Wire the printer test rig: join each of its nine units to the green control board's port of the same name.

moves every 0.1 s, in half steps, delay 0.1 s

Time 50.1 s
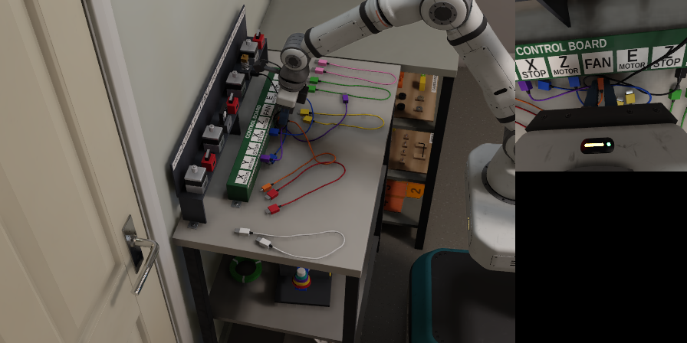C547 R502825592482598504524500597010e588721567

R485500504
R483500506502500504500
R481500506
R477500507
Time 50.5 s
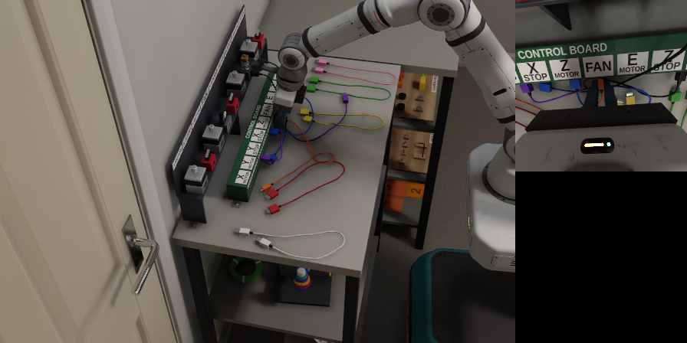C547 R501825592482598504523500597010e587722567

R475500507
R475500507501500506500
R477500507
hold
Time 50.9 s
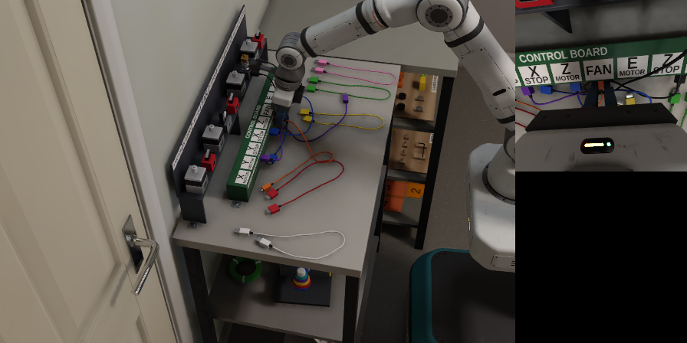C547 R500825592483598504524500597010e586722567

hold
R487500505501500506500
R496500504502500502500
R500498502
R504498500500500500500
